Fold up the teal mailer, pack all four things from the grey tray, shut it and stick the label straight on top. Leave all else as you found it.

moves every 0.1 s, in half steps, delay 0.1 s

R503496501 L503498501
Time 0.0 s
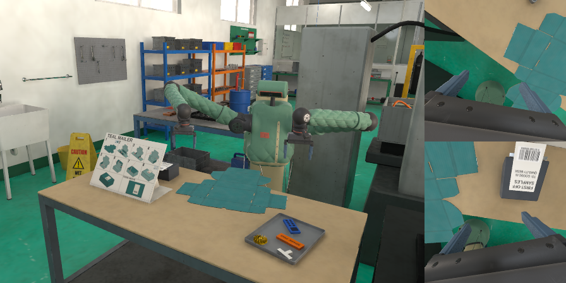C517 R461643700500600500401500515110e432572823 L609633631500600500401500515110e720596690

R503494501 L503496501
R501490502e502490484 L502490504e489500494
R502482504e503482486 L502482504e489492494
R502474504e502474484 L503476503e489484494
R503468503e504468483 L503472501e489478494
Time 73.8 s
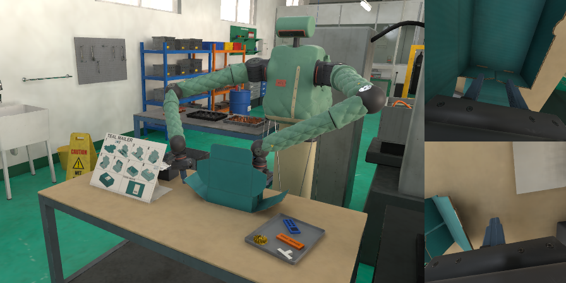C517 R467676647520597489414523545000e442570768 L556666600500600500550500587048e663547576

R524454489490500480540
R521444488490500480500
R530448487491500482539
R539452482492500486500
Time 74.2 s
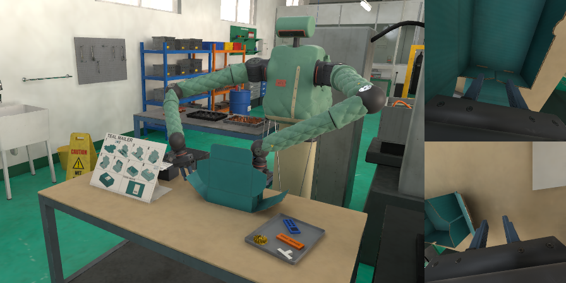C517 R472670644531594483417535543032e442570771 L556666600500600500550500587048e663547576

R544458478494500489510e500496480
R553464474498500497500e500496467
R559468469
R565476470502500503500
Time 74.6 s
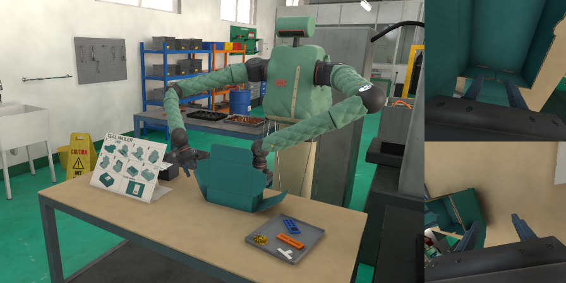C517 R481660640539589478421545541070e441568770 L556666600500600500550500587048e663547576

R564480468502500503509
R563486466498500504500
R558492467492500506500
R553502467486500508500
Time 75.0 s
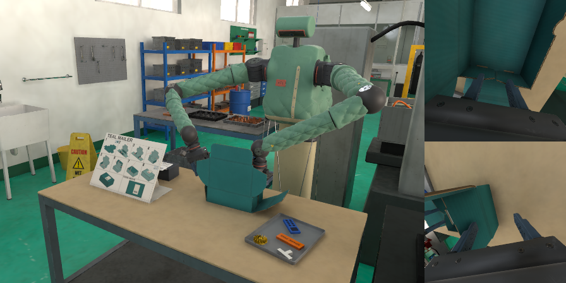C517 R493657633537590479420543542078e442570762 L556666600500600500550500587047e663547576

R548512465483500511505e510520464
R547522466481500515500e512522460
R543528467483500521493e514526459
R532536475488502527500e515528458
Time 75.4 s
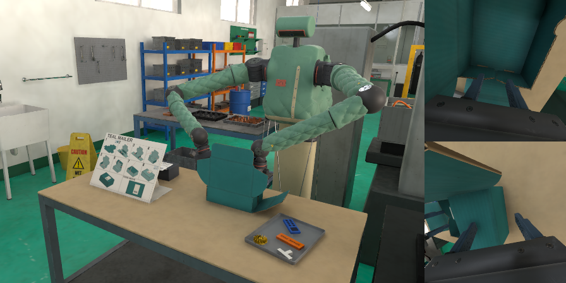C517 R503659626530590469417540538083e444573756 L556666599500600499550501587048e663547576

R519540485492506529479e515526458
R509540493496508534500
R505538496500510536486
R502538499503510533500
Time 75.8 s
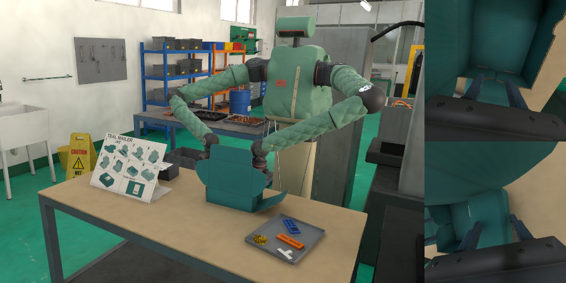C517 R507667622511592462411526538062e446577749 L556666600499600500550501587049e663547576

R500542500503510530486
R497540502507508525500
R501534504509506518496
R498526504
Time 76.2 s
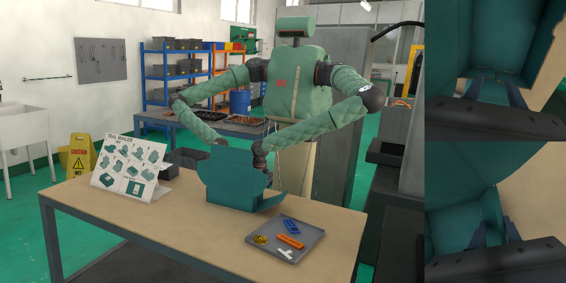C517 R506674622487593464411505545036e449582743 L556666600499600500550501587048e663547576

R501520504502500503496
hold
R498502504501500502469
R492496506
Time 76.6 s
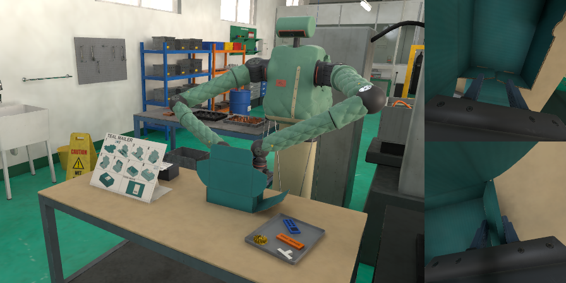C517 R506677622483593467411501546030e451584741 L556666600499600500550501587048e663547576

R491492507
R492490506
Re498490497
hold
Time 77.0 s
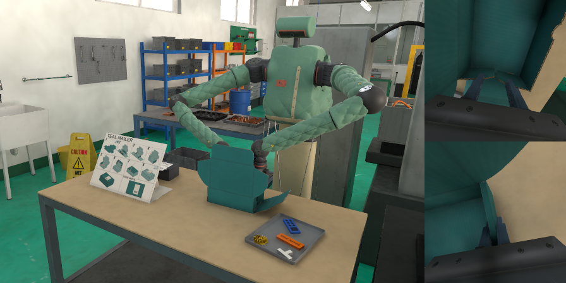C517 R505677623483593467411500546009e450584742 L556666599499600500550501587048e663547576

hold
hold
hold
R497502502
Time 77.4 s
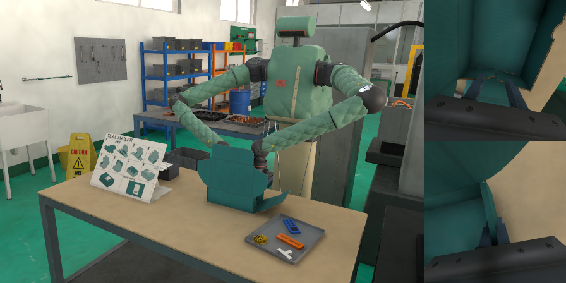C517 R504677623482593467412499547009e450583741 L556666599499600500550501586048e663547576

R497508502
R498512504
R498516504
R498520504
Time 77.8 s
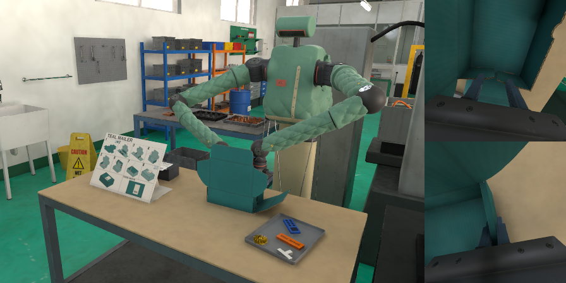C517 R504677623483593467411500547009e450583742 L555666599499600500550501586048e663547576

R498526504
R498530504
R498534504
R498536504502500499500
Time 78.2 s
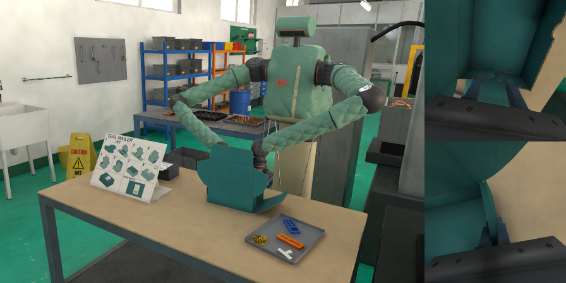C517 R504678623482593467412500547009e450584742 L556666599499600500550501587048e662547576

R498536504
hold
hold
hold
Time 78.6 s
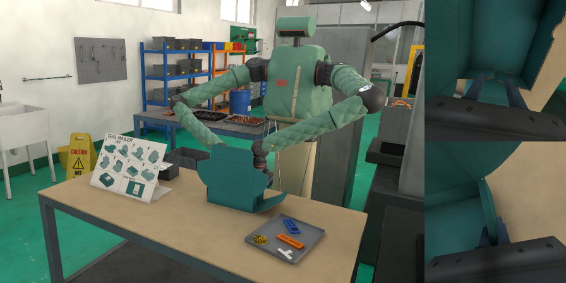C517 R504680623483593467412500547009e451585742 L556666599499600500550501587047e662547576

R498528504
R498532504
R498534504
R497532502
hold
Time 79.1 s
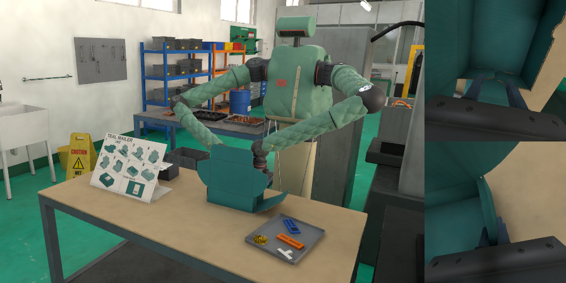C517 R504680623483593468412500547009e451585741 L556666599499600500550501587047e662547576

hold
R498522504 L506500508502496499500
R498518504 L514482512502490499492e509492498
L533454510501478502500e532476495
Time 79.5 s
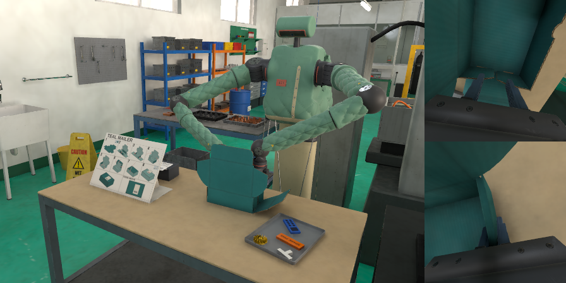C517 R504681623483593467412500547009e451586742 L556665600500600500548500587047e663547576

L550432499501468502483e561466493
L563442486504458502500e578478495
L567466478505448503493e583494499
L569484474508440504500e581506503
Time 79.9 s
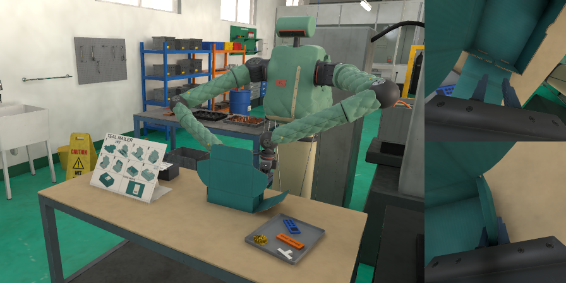C517 R504681623483593467412500547009e451585742 L566655599498600501526499597024e674541575

L567488473508438504492e581506506
L566490471508438504500e580508508
L566490471508438504493e580510511
L565490472507438502500e581508513
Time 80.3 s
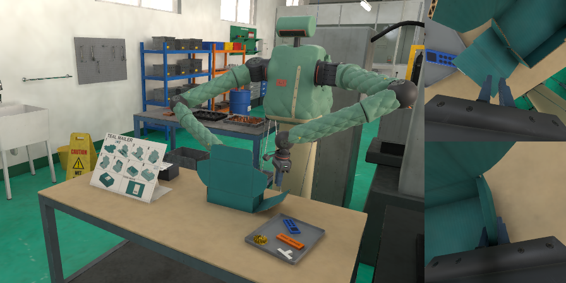C517 R504681623483593467412500547009e451585742 L580653593494600505482494598008e693540576

L562492472505440503492e575506515
L559502472507438505500e569512517
L551518471508440504500
L539544469508442501500
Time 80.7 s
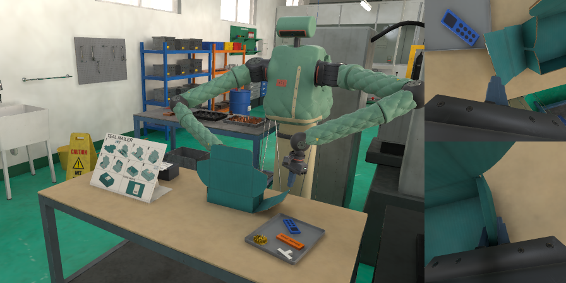C517 R504681623483593467412500547009e451585742 L592652587488599506442488581000e710541579

L525570470508444501500
L512586473508450501500e488548501
L504586476507458502500
L499574488505474503500
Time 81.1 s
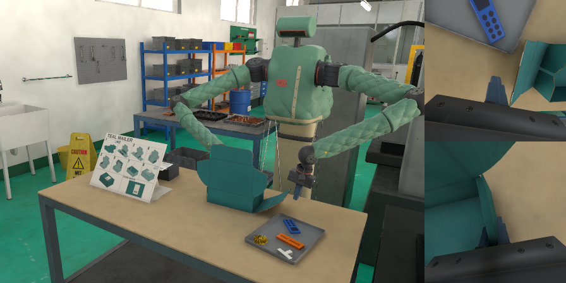C517 R504681623483593467412500547009e451585742 L597667580485599507417483553000e715549581

L494550499505490506500
L495524504
hold
hold
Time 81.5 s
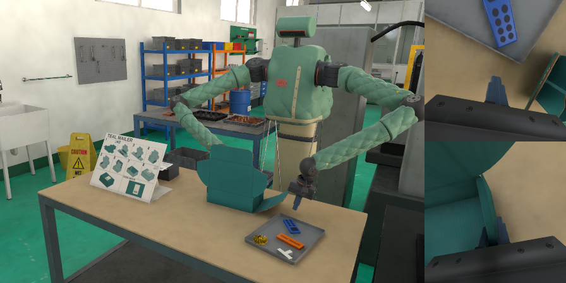C517 R504681623483593467412500547009e451585742 L597677579482598509413480545000e714556582

hold
hold
L497498502
L495498504
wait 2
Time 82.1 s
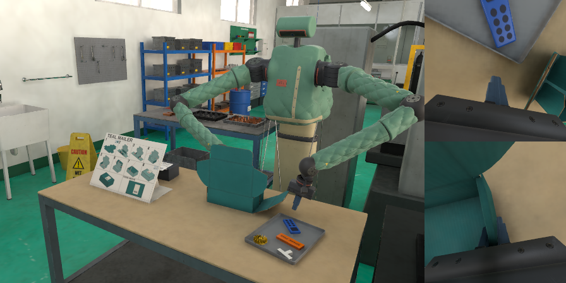C517 R504681623483593467412500547009e451586742 L596677579482598509413480545000e714556582

hold
L486494508503500508500
L473488514507500515520
L473472514510500520500e508506504
L479454512510500520540e519496505
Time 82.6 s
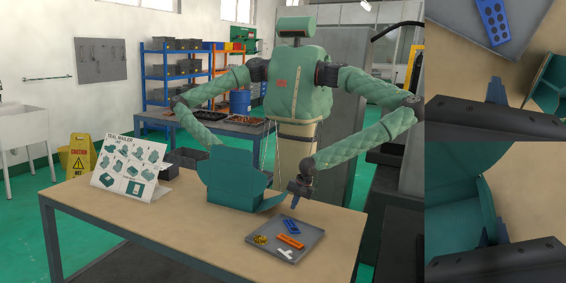C517 R504681623483593467412500547009e451586742 L593676581477597511414474545000e714557582

L479444512510500520500e519494505
L474446518509500518537
L463454521507500515500
L456458524506500511510
